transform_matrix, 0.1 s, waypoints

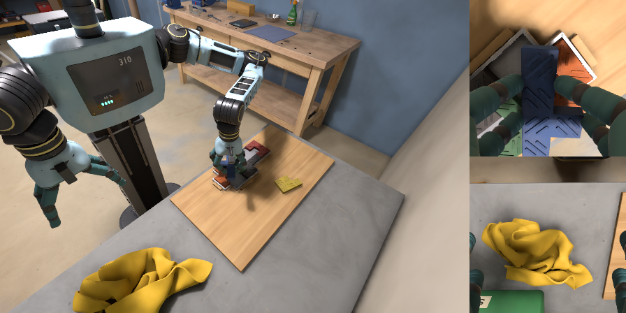R 351 -214 247, 0 0 -100, 0 100 0, 112, tips 19 -66 131, 19 66 131, -19 66 131, -19 -66 131. L 405 151 75, 3 -3 -100, -65 -76 1, 23, tips 19 12 129, 19 -26 131, -19 -28 131, -19 37 131. Base. Camera 734 -195 634, -45 52 -73, 73 68 3
right matrix: -1.000 0.000 -0.003 0.351 0.000 1.000 0.003 -0.214 0.003 0.003 -1.000 0.247; gripper: 0.112; thumb: 0.019 -0.066 0.131; index: 0.019 0.066 0.131; middle: -0.019 0.066 0.131; ring: -0.019 -0.066 0.131
left matrix: 0.763 -0.645 0.027 0.405 -0.645 -0.764 -0.033 0.151 0.042 0.007 -0.999 0.075; gripper: 0.023; thumb: 0.019 0.012 0.129; index: 0.019 -0.026 0.131; middle: -0.019 -0.028 0.131; ring: -0.019 0.037 0.131
base: 0.000 0.000 0.000

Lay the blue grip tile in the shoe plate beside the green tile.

right matrix: -1.000 0.000 -0.001 0.351 0.000 1.000 0.001 -0.215 0.001 0.001 -1.000 0.247
left matrix: 0.548 -0.836 0.020 0.397 -0.835 -0.549 -0.034 0.193 0.039 0.002 -0.999 0.075; gripper: 0.008; thumb: 0.019 0.009 0.128; index: 0.019 -0.012 0.127; middle: -0.019 -0.012 0.127; ring: -0.019 0.015 0.127
base: 0.000 -0.001 -0.001
